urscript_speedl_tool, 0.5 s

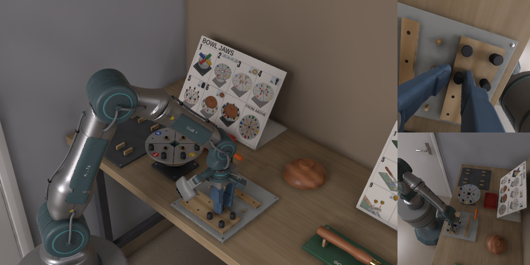R 54 1178 1224, 1 100 0, -72 1 -70, 25. Base. Camera 1202, 0 59 81, 100 1 0

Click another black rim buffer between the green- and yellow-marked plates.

speedl(in_tool([0.000, 0.001, 0.000, 0.00, 0.00, 0.00]), a=5)
rq_move(255)
set_base([0.000, 0.000, 0.000])
